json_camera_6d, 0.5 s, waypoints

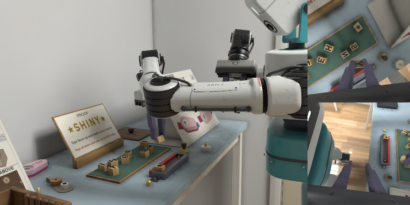R 249 19 1053, -21 94 -28, -88 -6 47, 40. L 15 110 1108, 10 96 26, 78 -24 58, 25. Base. Camera 391, -3 -98 -18
{"right": {"position": [0.249, 0.019, 1.053], "rotation": [-0.428, -0.346, -0.835, -0.878, -0.059, 0.475], "gripper": 0.040}, "left": {"position": [0.015, 0.110, 1.108], "rotation": [-0.618, -0.143, 0.773, 0.780, -0.238, 0.579], "gripper": 0.025}, "base": [0.000, 0.000, 0.000]}

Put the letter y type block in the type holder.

{"right": {"position": [0.249, 0.019, 1.053], "rotation": [-0.428, -0.346, -0.835, -0.878, -0.060, 0.475], "gripper": 0.040}, "left": {"position": [0.019, 0.118, 1.067], "rotation": [-0.991, -0.034, 0.132, 0.134, -0.054, 0.990], "gripper": 0.000}, "base": [0.000, 0.000, 0.000]}
